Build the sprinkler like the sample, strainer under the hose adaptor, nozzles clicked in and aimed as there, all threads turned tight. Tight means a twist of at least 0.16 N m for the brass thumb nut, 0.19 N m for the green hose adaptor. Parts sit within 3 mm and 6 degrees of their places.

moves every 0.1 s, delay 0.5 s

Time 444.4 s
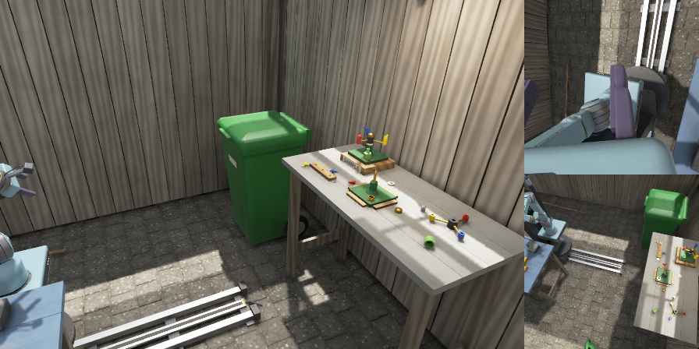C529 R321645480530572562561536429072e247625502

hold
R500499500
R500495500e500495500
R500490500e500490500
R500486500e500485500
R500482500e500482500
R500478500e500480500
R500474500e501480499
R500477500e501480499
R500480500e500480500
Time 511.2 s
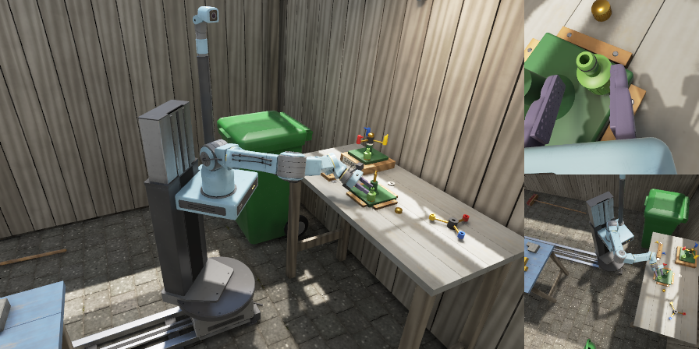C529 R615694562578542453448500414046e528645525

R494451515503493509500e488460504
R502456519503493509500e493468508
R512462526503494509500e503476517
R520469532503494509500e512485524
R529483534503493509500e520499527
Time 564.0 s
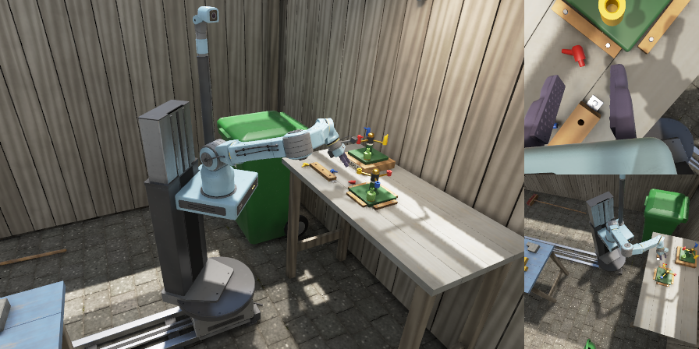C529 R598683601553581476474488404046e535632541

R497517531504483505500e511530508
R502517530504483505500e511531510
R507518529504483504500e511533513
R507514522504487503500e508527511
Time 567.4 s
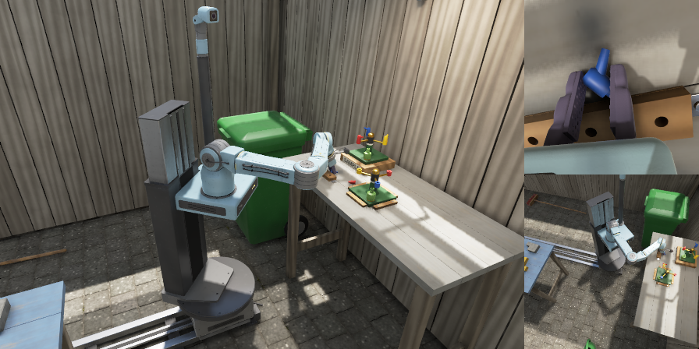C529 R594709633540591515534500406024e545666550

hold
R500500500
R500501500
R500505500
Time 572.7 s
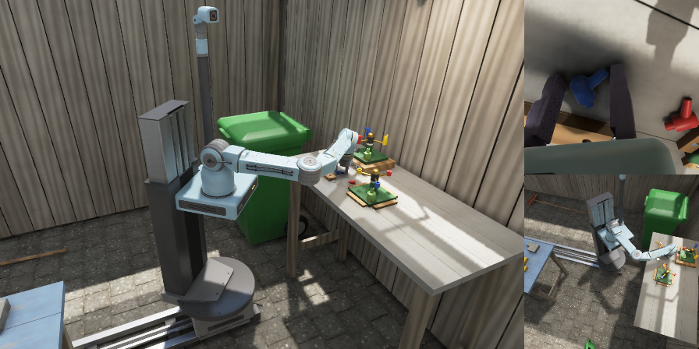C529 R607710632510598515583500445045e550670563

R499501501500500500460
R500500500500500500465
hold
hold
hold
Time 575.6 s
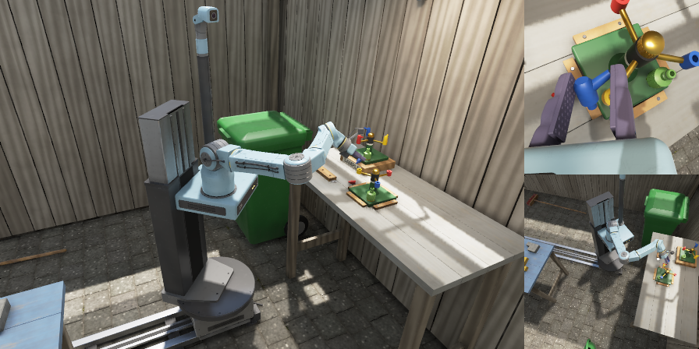C529 R617671591584550479500462408033e533654530

R504499471505505482500
R504500470505504482500
R504502471505503482500
R504505472505503481500
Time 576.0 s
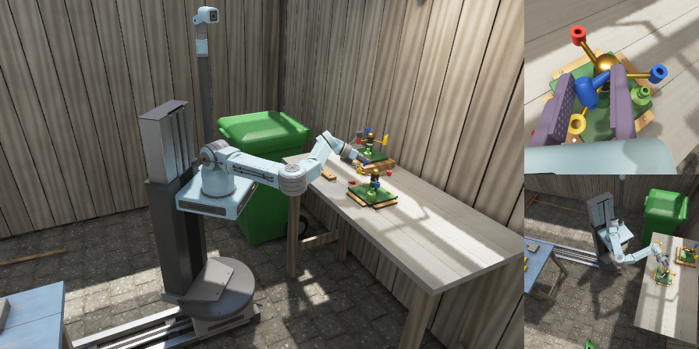C529 R619668578592529473482470406033e528663523

R504510474504502481500
R503512479504502483500
R501509487502501489500
hold
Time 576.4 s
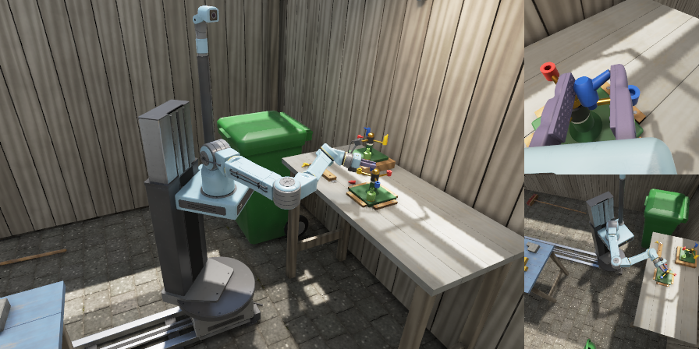C529 R621668565594506468469484406033e522673517

hold
hold
R500501500501501501500
R500503499501502502500
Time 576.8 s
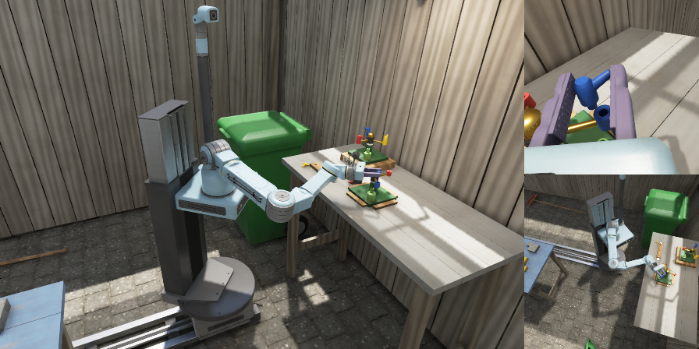C529 R622672555592484464464499407033e518684515

R500505500
R500505500
R500505500
R500505500
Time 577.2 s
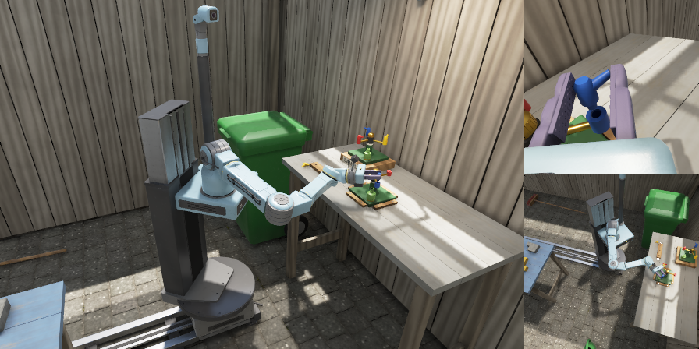C529 R622672555592483464464499407033e518685516

R500506500
R500506500
hold
R500503500
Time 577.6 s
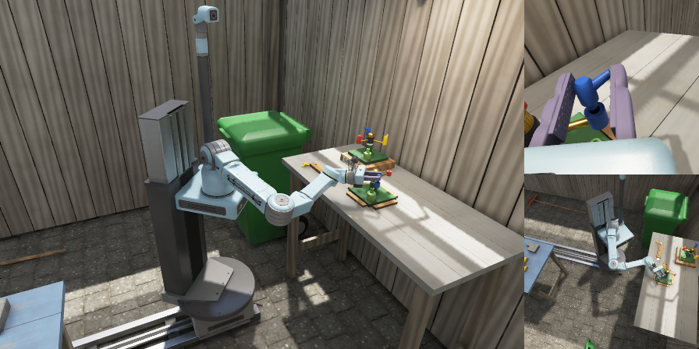C529 R622674555592485463462499407033e518686516

hold
hold
R500507500
R500511500
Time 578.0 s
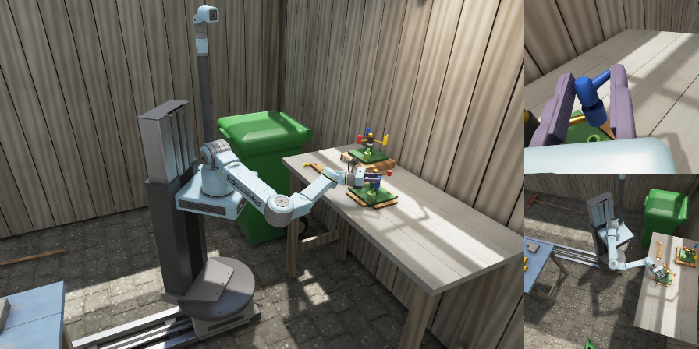C529 R622676555591484463462500407033e518687516

R500513500
R501515500
R501512500
hold
hold
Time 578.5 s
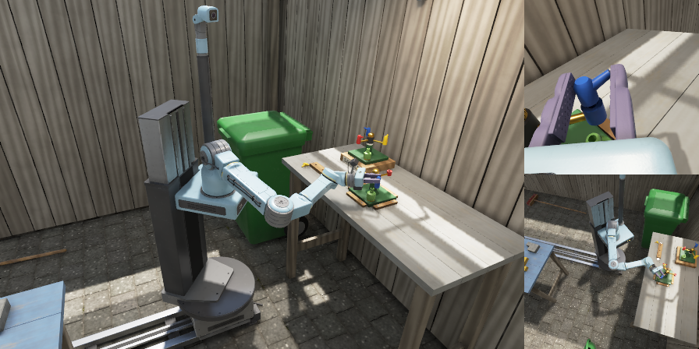C529 R622677555591483463462500407033e518688516

R501507500
R501502500
R501498500
R501494500
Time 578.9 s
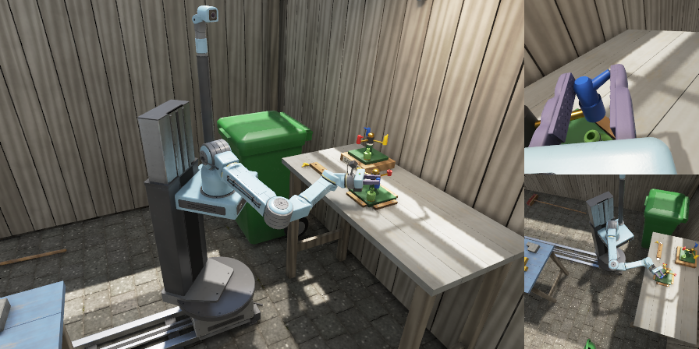C529 R622678555591482463462502407033e518690517

R500494500
hold
hold
R492500502
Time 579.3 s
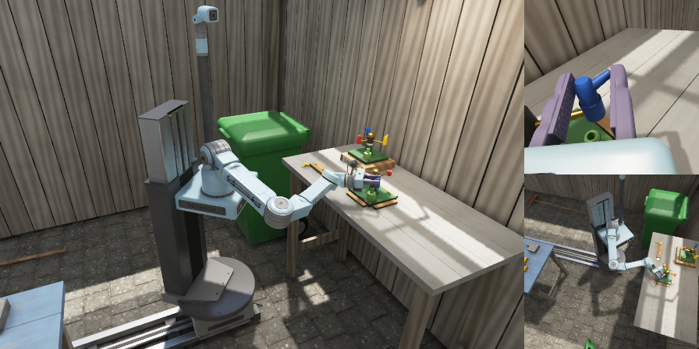C529 R622678555591484463462500407033e518689516

R484502504500500500500
R482503506e493505495
R483502508e496497495
R485500510e499492496
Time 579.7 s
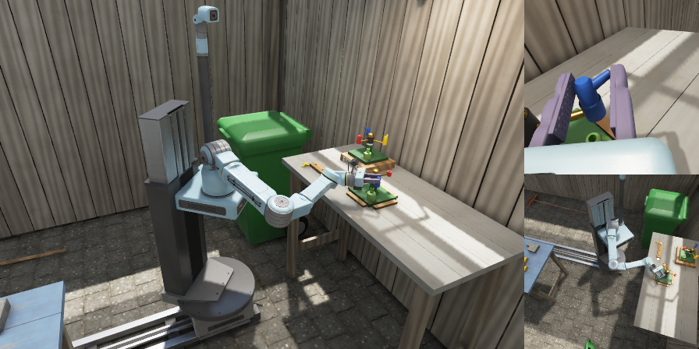C529 R622676555592485463462499407033e518687516

R486500511e500497499
R487501513500499501500
R488500515
R489500517
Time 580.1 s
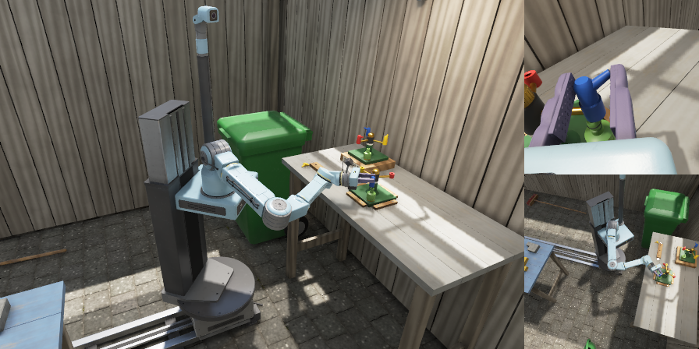C529 R615677557592485463462499407033e516689515

R491501517500499500500e507501507
R494501518e510494507
R496500518e510496507
R497500519e511502511
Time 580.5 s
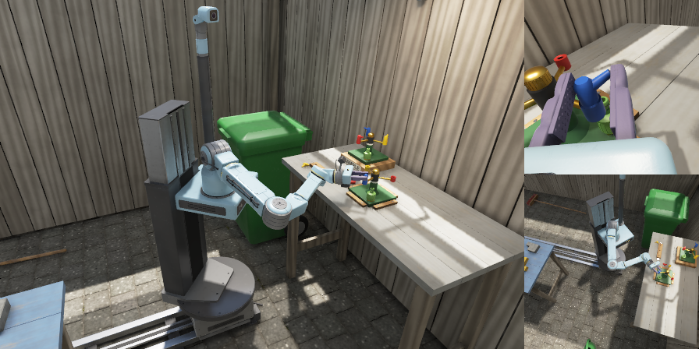C529 R610677563592485464463499407033e516689515

R499500518
R500500512500499500500
hold
hold
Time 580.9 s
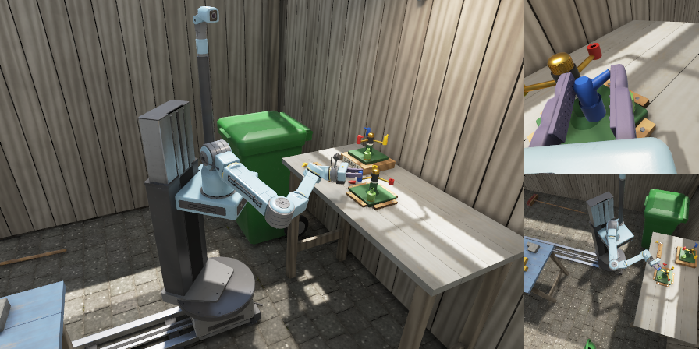C529 R607677571592485464464499407033e520689518

R500500500500500500510
hold
hold
hold
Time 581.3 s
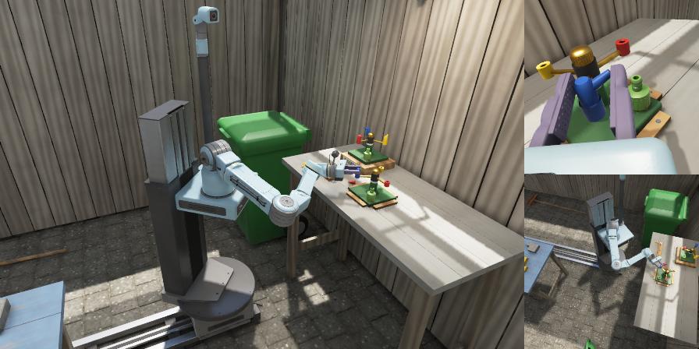C529 R607677575592485465464499407033e522690521

hold
R499500500
R496499500
R492497501
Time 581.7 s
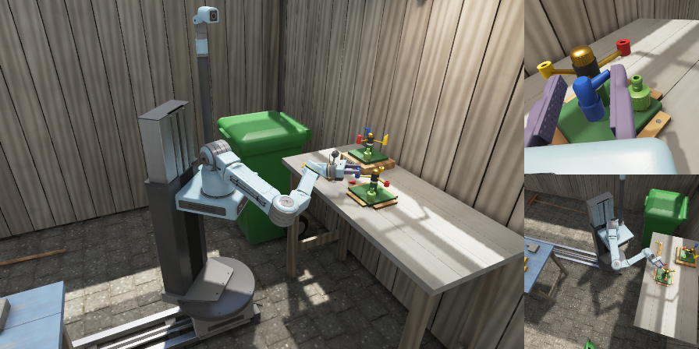C529 R607677576592485465464499407043e522690521

R487495504e499496497
R483494506e501492498
R483493506e500496498
R490496504
hold
R500500500
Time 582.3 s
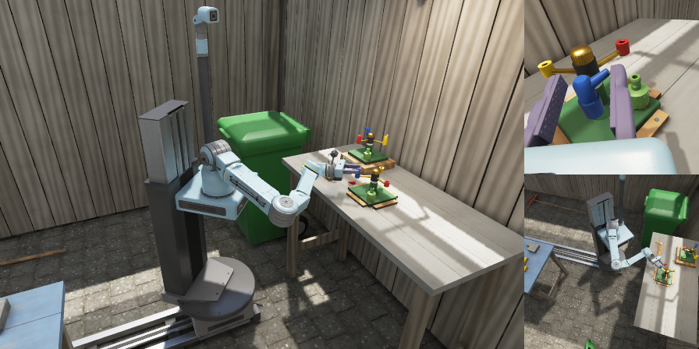C529 R604676576592485465464499407043e522690521

hold
R500501501500500501497
R502506506501498508500
R505512512503496515497e506497505
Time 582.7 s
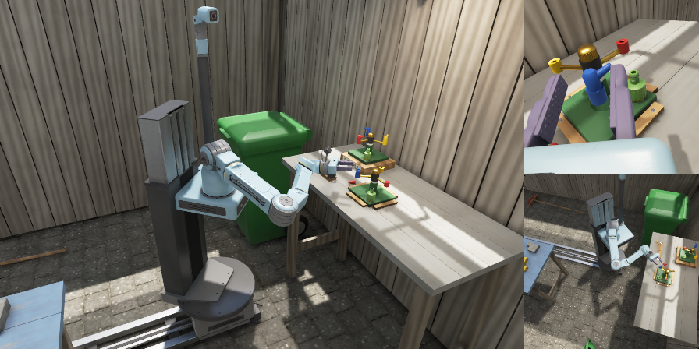C529 R598674578592485465464499407043e522689521

R506513514504496518500e510486506
R506514515503496519497e511481505
R505514514503496518500e510486507
R505514515504495518500
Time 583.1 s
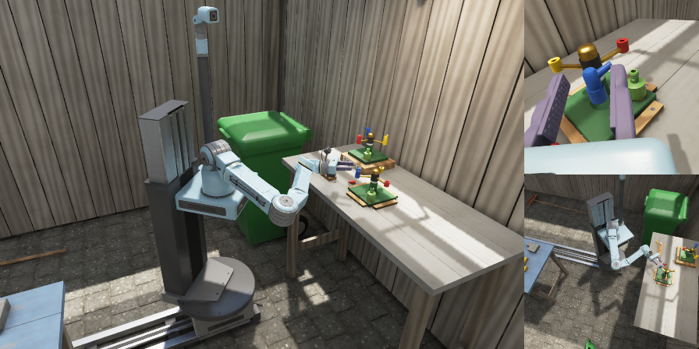C529 R599675579593490466465498406040e522690521

R505513515504495518500
R504513515504495518500
R504514515504495518500
R504514514504495519497
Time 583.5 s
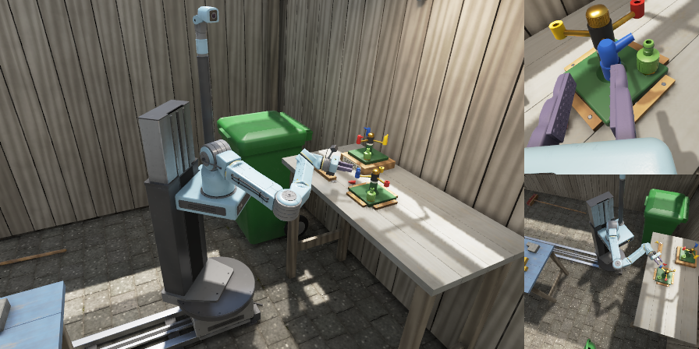C529 R601681585594517471472494404035e527684524

R504514514504494518500e508492509
R504514514504494518500e507495508
R504515513504494518500e507495508
R504514513504494518500e507494508
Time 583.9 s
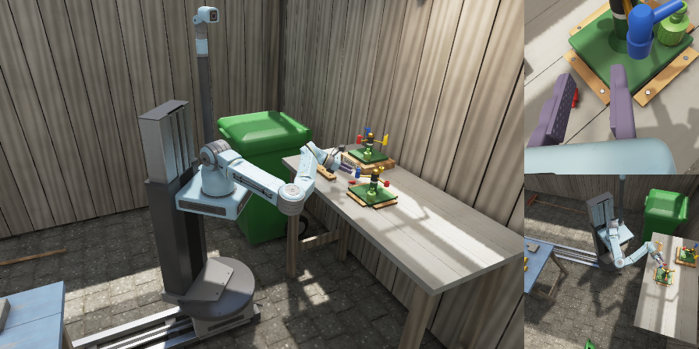C529 R603687592588544480481494402035e530679527

R503515512505494518500e507496509
R503514511504494516500e507499510
R502509507503496510500
hold
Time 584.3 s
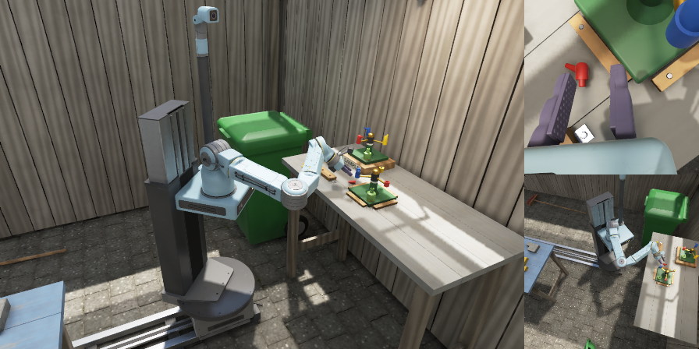C529 R605694598574567490491495401032e534676531

hold
hold
R500504503499507500500
R500508507499513500500
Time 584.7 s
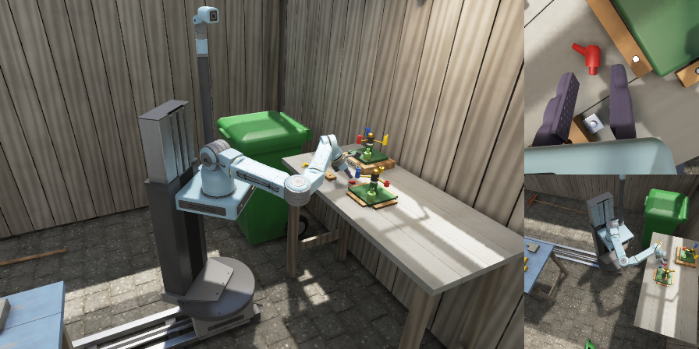C529 R607699602558582500499500400032e536675534

R500510509500514500500e510493515
R500511506500512501495e508498513
R502514502500507501500
R504515501
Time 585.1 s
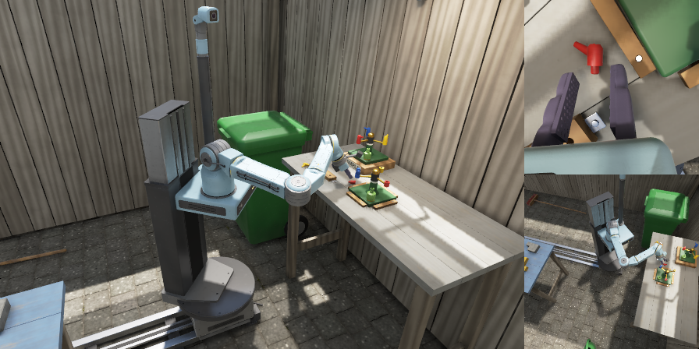C529 R606700603557582496493500400032e537674535

R504515499
R504512499
R502507499
Re500505501
